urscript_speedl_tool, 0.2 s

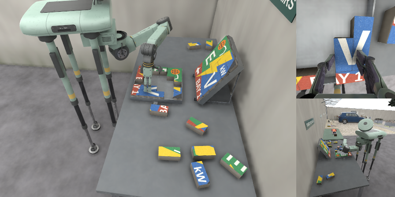R -12 799 913, -2 99 -16, -13 -16 -98, 62. Base. Camera 858, -1 71 71, 100 2 0

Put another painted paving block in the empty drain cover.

speedl(in_tool([-0.001, -0.013, -0.028, 0.00, 0.00, 0.00]), a=5)
rq_move(126)
set_base([0.000, 0.000, 0.00])
